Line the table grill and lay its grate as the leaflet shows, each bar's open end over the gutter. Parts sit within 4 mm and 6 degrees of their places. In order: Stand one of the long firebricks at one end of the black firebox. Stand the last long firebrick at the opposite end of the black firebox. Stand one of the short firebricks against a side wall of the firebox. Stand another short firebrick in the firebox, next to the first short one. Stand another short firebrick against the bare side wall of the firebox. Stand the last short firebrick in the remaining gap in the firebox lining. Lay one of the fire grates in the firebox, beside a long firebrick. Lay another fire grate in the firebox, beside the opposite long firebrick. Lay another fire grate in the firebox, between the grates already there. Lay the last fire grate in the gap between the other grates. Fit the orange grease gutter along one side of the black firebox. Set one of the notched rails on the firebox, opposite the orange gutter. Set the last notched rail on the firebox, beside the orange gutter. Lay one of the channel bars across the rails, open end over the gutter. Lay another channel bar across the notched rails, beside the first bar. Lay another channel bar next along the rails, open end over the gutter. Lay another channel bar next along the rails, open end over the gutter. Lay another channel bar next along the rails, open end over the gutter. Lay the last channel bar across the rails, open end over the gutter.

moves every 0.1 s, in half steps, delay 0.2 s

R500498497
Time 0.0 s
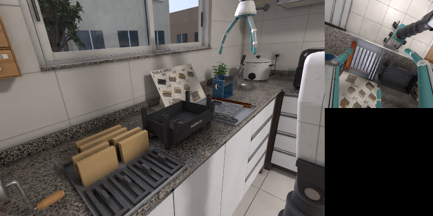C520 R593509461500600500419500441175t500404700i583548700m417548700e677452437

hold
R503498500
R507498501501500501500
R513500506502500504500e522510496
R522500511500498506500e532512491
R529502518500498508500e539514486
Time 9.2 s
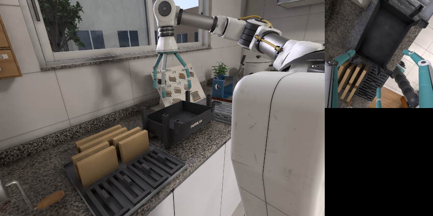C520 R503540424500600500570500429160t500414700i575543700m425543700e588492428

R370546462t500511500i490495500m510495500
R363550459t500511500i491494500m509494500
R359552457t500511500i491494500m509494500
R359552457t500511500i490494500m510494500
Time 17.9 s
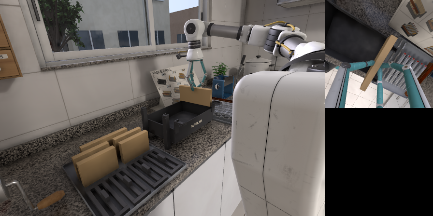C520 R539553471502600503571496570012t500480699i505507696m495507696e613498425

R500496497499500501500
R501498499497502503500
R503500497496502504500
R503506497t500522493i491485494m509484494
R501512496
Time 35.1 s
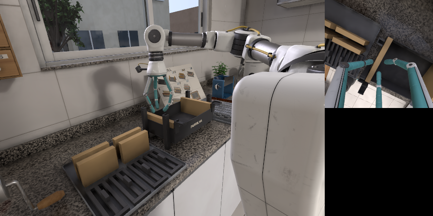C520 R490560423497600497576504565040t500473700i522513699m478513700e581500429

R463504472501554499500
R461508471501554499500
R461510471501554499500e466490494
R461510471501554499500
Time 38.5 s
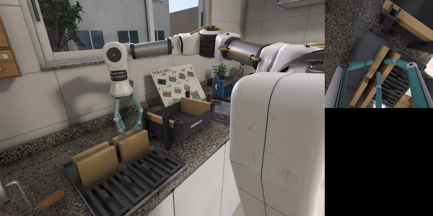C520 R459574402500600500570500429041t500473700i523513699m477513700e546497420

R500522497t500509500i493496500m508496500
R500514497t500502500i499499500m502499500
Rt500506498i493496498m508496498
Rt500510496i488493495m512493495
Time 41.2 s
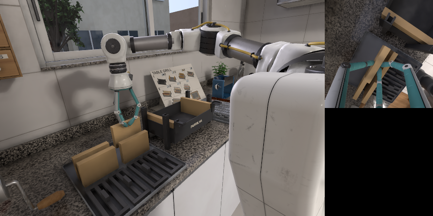C520 R459561402500600500570500429014t500479699i508506697m493506697e547490419

R552372562
R567396584
R581420599501500501500
R587446609e586488520
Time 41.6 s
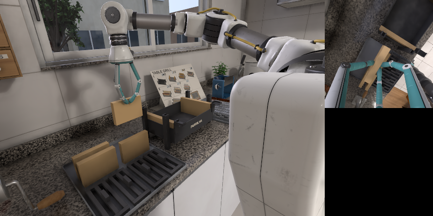C520 R463542407500600500570501429014t500479699i508506696m493506697e551484418

R593464615501500501500
R593482618
R595492619
R595498619503500500500
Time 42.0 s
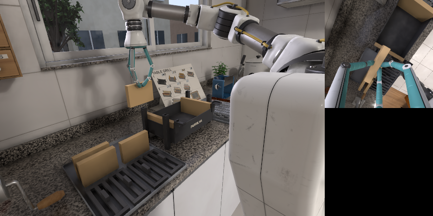C520 R477532426499600501570501429014t500479699i508506696m493506697e567481422

R596502620
R595504619503500503500
R595512619
R592522616
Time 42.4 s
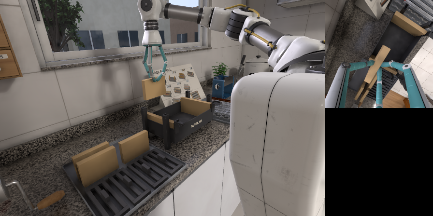C520 R492533445498600501570502429014t500479699i508506696m493506697e578484425

R589536611503500500500
R575552593
R560562572e537532509
R537556543
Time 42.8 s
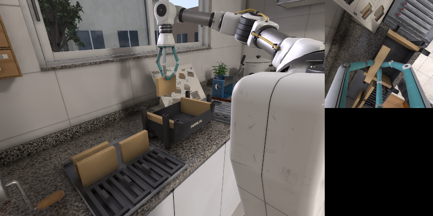C520 R504536461497600501570503429014t500479699i508506696m493506697e585487426

R521544521t500519494i498490498m500489498
R507526507
hold
hold
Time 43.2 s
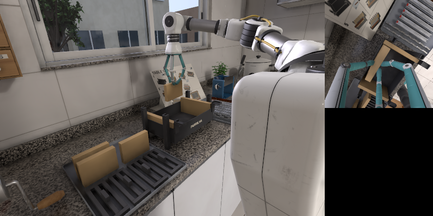C520 R512545471498600502570503429017t500479699i511506697m491506697e590492427

hold
R500496494
hold
hold
hold
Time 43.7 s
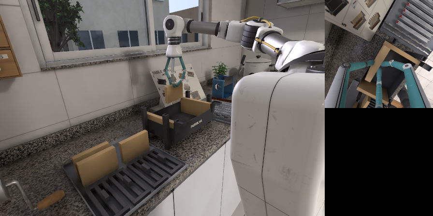C520 R512548472498600502570503429017t500479699i511506697m490506697e591493427

hold
hold
R498492496
hold
hold
R500492494
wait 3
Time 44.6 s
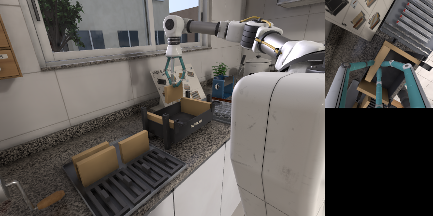C520 R512547472498600502570503429017t500479699i511506697m490506697e591493427

hold
R500496494501500501500
R501498493
R501500490502502504500
R502502489503502505500
R502506489
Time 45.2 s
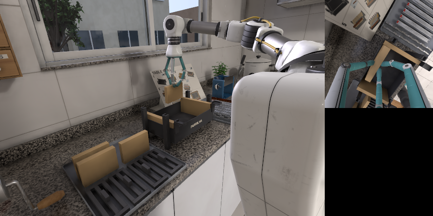C520 R512548471497600503570504429017t500479699i511506697m490506697e591493427

R502510491502500504500
R501518493
R500526494
R500538494
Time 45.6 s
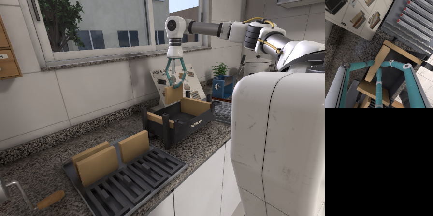C520 R512549471495600504570506428017t500479699i511506697m490506697e594494428

R501550496
R500562497
R501572499
R500572503
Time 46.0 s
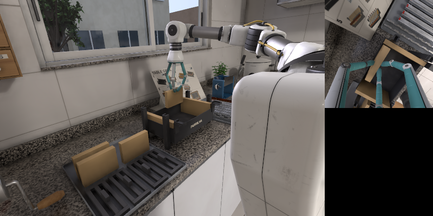C520 R512556470495600503570506429017t500479699i511506697m490506697e596498428

R499566504501500501500
R499550504
R499536501
R499520499
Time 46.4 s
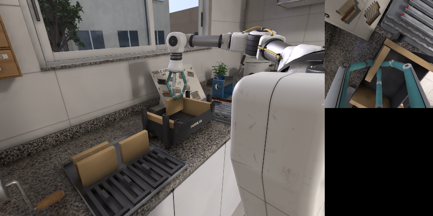C520 R512567471495600503570506428017t500479699i511506697m490506697e596501429

hold
R500504497
hold
hold
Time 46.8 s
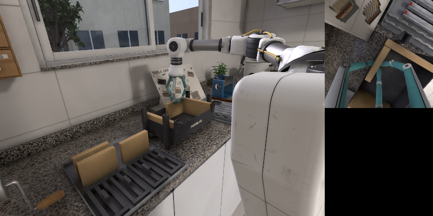C520 R512571472494600504570507429017t500479699i511506697m491506697e597504429

R500500497
R500498497
R500496497
R500494497
hold
R501492496
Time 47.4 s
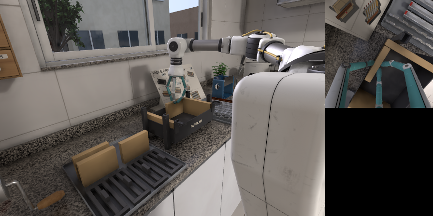C520 R512571472494600504570507429017t500479699i511506697m491506697e597504429

hold
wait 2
R498492496503500503500
R500492494506500505500
R500490494507500507500
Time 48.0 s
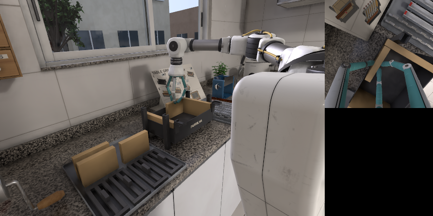C520 R512571472494600504570507429017t500479699i511506697m490506697e597503429

R500490494
R500492494504500504500
R497498495
R498500496
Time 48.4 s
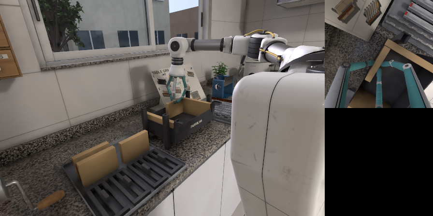C520 R512570472492599506569510429017t500479699i511506697m490506697e599504429

R498504496
hold
hold
hold
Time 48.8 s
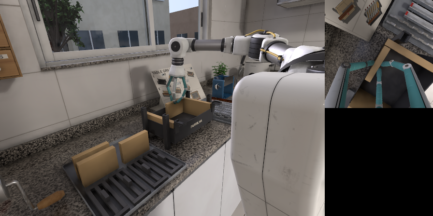C520 R512571472491599507569512429017t500479699i511506697m491506697e600504429

R500494497
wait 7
R500498497t500513496i498493499m501494499
Rt500504499i500498500m500498500
Rt500499500i501500500m499500500
Rt500498500i502500500m498500500
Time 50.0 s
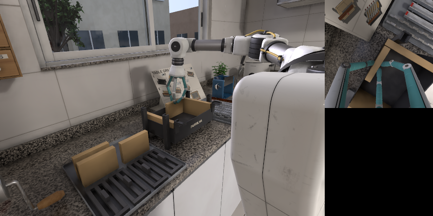C520 R512571472491599507569512429017t500479699i511507697m491507697e600504429

Rt500499500i502501500m498501500
Rt500499500i503501500m497501500
hold
Rt500499500
R500494494
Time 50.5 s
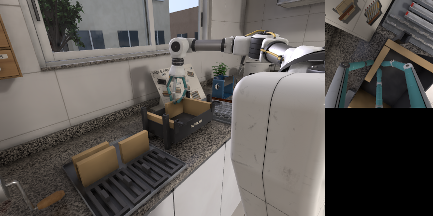C520 R512571472491599507569512429023t500476699i513508698m488508697e600504429

R500486494t500500499
R498470493t500497499i504502500m496502500
R491444486t500496499i507504501m492504501
R479422473t500496500i507504501m492504501
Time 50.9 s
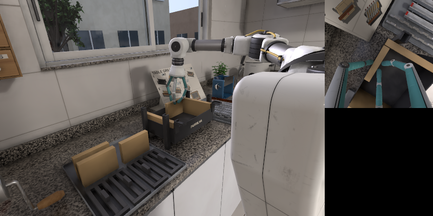C520 R512570472491599507569512429026t500474699i514508697m487508697e600504429

R456416447500500497500t500500501i505503502m494503502
R434422420t500503501
R416438399498500496500i502501501m498501501
R405456387
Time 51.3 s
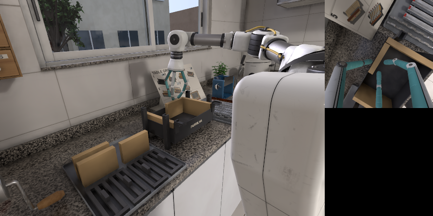C520 R510562469490599507569512429040t500470699i521512699m479513699e598500429

R401472380497500497500e423472496
R401482377496500496500
R401490377
R399496376496500496500
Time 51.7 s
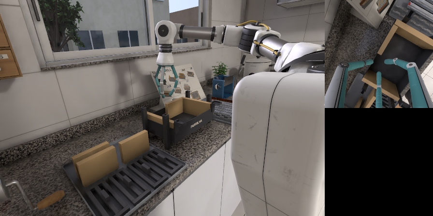C520 R496554453492599507569510429040t500473699i523513700m477513700e588495428

R399498376
R399498376497500497500
R399498376497500497500
R401498377496498496500
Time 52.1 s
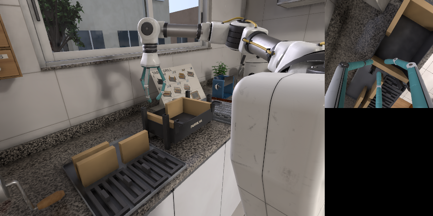C520 R481553435494600505570507429040t500473699i523513700m477513700e573492427

R401500377
R401502377497500497500e388490457
R399504376497500497500
R399508376497500497500
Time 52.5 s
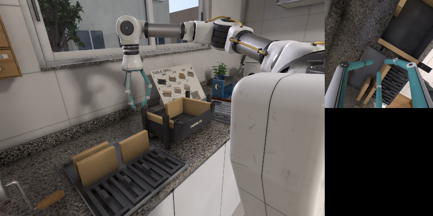C520 R464553414497600503570504429040t500473699i523513700m477513700e552490421

R401516377497500497500
R401524380497500497500
R404536383
R410548388499500499500
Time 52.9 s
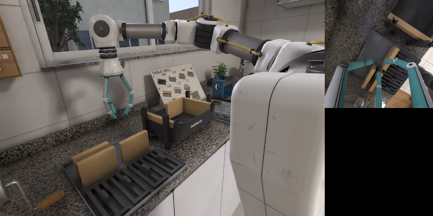C520 R451554398499600501570502429040t500473699i523513700m477513700e538489414

R423564405
R442572427
R465564455
R483548474
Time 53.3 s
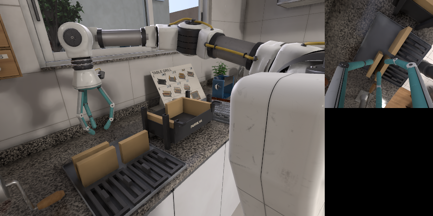C520 R436561381500600500570500429040t500473699i523513700m477513700e522493404

R494528489
R500516494
hold
hold
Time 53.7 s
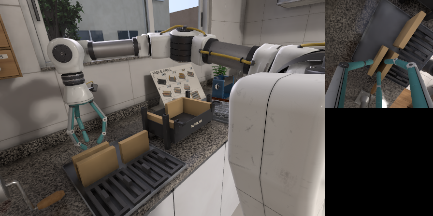C520 R432570375500600500570500429040t500473699i523513700m477513700e518497401

hold
hold
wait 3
R500500500
hold
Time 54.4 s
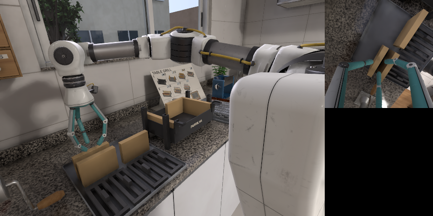C520 R432571375500600500570500429040t500473699i523513700m477513700e518498401

hold
R500498497
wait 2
R500506494
R500516494
R500530494
R500538497
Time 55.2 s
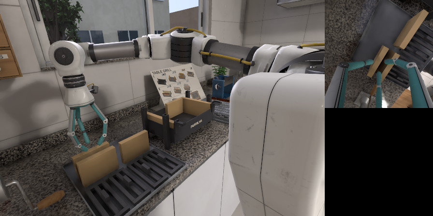C520 R432571376500600500570500429040t500473699i523513700m477513700e518498401

R500538497
R500532497t500503500i497498500m502498500
R501522496t500508500i492496500m507496500
R501512496t500501499i497499499m502499499
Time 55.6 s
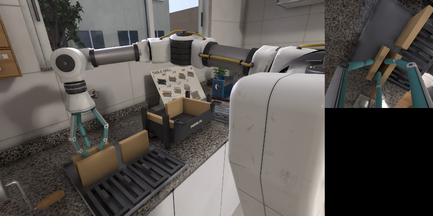C520 R432576375500600500570500429040t500473699i523513700m477513700e517501402

Rt500506498i491495497m509495497
R500502497t500512497i486492495m514492495
Rt500516496i482489494m518489494
Ri488491496m512491496
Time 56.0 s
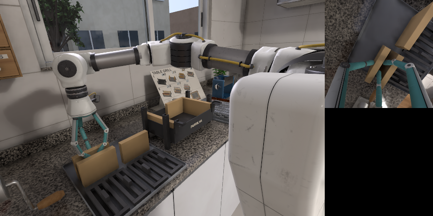C520 R432579375500600500570500429029t500478698i517510698m482510698e517502402

Rt500517495i493490497m507490497
Ri497489497m504490497
R500496497t500515496m503489498
R500488497i497488497m503488497
R500472497
R503446500t500516495i498488497m502488497
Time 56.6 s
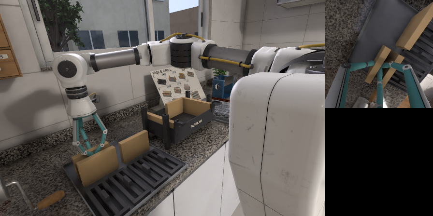C520 R432579375500600500570500429014t500480698i506508696m493508696e517502402

R507416504
R516386512i500488498m501489498
R527370524
R541366541
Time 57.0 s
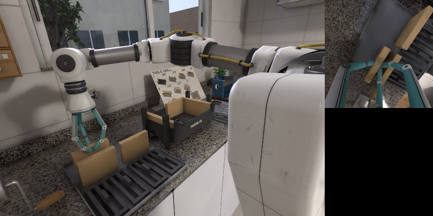C520 R432574376500600500570500429014t500479699i507506696m493506696e518499402

R554372556i491493495m509493495
R568386571501500501500
R579400583
R586418593
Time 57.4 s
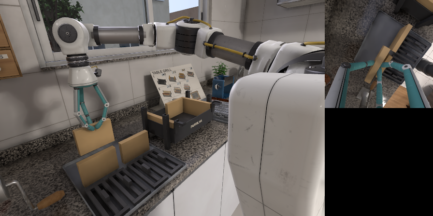C520 R438553383499600500570501429013t500479699i506507696m494507696e527488405

R591432599
R595448603
R597458605503500500500e599486545
R600468607e600494544
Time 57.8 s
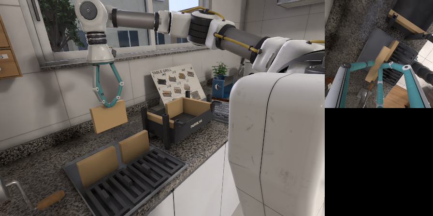C520 R449542395498600501570502429012t500480699i505508696m495508696e537484411

R600472607e602498539
R600476607e600502535
R600480607
R600484607501500501500
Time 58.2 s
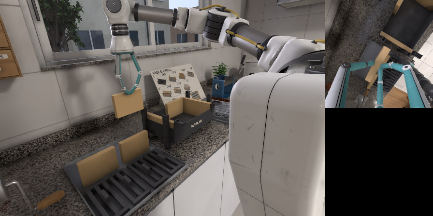C520 R465537412498600502570502429012t500480699i505508696m495508696e553483418

R601492606
R598508606
R594526599
R574546579
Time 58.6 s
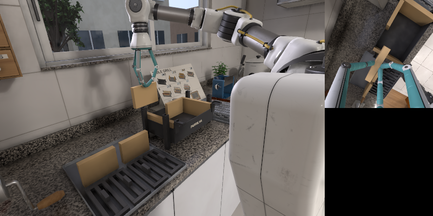C520 R480535429497600502570503429012t500480699i505508696m495508696e568484423

R554560556
R530556529
R513542512
R504522501
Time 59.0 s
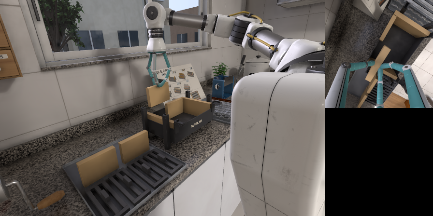C520 R493541443497600502570503429012t500480699i505508696m495508696e580489426

R500510497
hold
hold
hold
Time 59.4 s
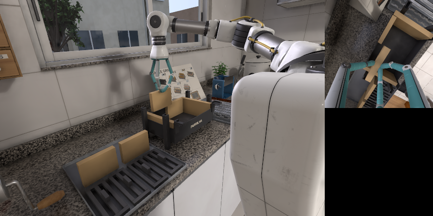C520 R494547446497600502570503429012t500480699i505508696m495508696e582492427

hold
hold
hold
hold
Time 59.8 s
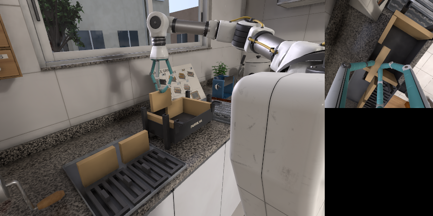C520 R494547446497600502570503429012t500480699i505508696m495508696e582492427

hold
R500494494501500501500
R501496493
R501496493504500504500
R502498491506500505500
R504498493507500507500
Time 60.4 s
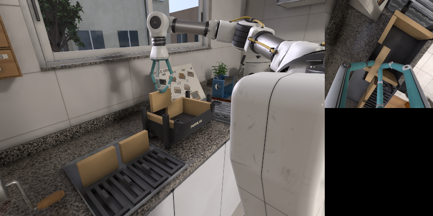C520 R494547445497600502570504429012t500480699i505508696m495508696e582492428

R504500493507500507500
R502502494506500505500
R500508494504500504500
R500514494
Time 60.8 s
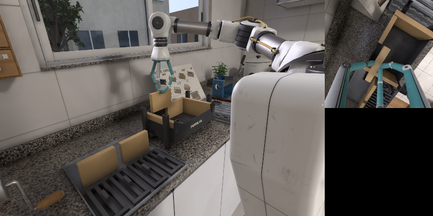C520 R495548445494600506570509429012t500480699i505508696m495508696e586493428

R498524496e509510502
R501534496e507514504
R501546496e506520505
R498560493e507526507
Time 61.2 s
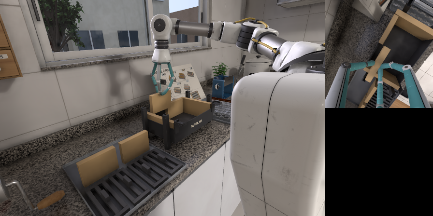C520 R494550445493599507570510429012t500480699i505508696m495508696e587494428

R497570492
R494570495
R493562496
R489548504
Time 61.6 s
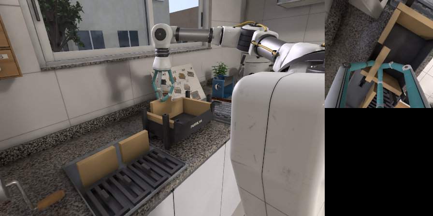C520 R494559445493599507570510429012t500480699i505508696m495508696e587497429

R486534509
R480518514
R480508517
R480500517
